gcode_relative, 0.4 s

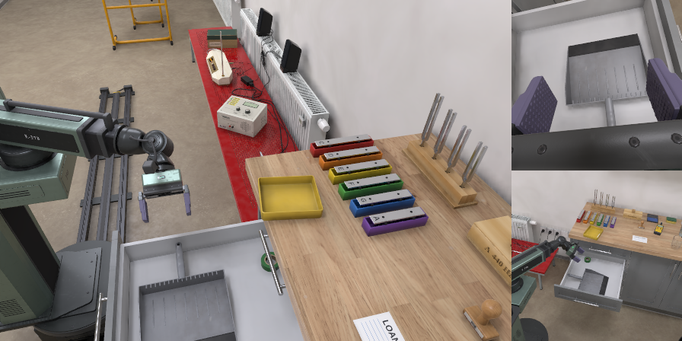R 442 -353 293, 0 -84 -55, -100 0 0, 94. Base. Camera 510 -1014 963, 18 74 -65, 97 -23 0

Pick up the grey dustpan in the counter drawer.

G91 G1 X0.1 Y0.7 Z-39.1
